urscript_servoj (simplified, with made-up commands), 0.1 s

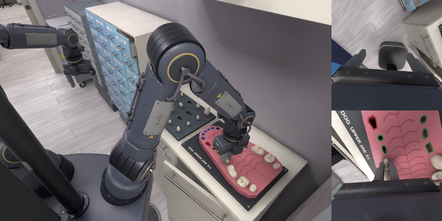R joints 25 4 -42 117 -8 42 -87, 181 -508 836, 0 0 -100, 44 -90 0, 13. L joints -22 24 -5 93 -18 70 25, 456 133 955, 0 0 -100, 0 -100 0, 110. Torso joints 427. Base. Camera -257 -352 1454, 74 11 -66, 11 -99 -4
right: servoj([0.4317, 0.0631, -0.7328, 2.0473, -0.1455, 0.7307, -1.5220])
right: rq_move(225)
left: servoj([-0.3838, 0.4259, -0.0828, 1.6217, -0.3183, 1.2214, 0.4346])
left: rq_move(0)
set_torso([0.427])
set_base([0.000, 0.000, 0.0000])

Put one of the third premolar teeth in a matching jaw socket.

right: servoj([0.4427, 0.0805, -0.7340, 2.0528, -0.1243, 0.7091, -1.5433])
right: rq_move(254)
set_base([0.000, 0.000, 0.0003])
